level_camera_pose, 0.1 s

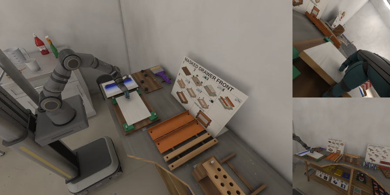R -164 656 651, 17 92 -34, 42 -39 -82, 39, tips 14 -9 104, 15 49 92, 5 36 63. Base. Camera 703, -4 71 71, 100 5 0
R459664413517592466542461418039t500500500i500500500m500500500 B500500500

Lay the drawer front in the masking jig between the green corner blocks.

R459665413517592466542462418034t499503501i501495500m500499500
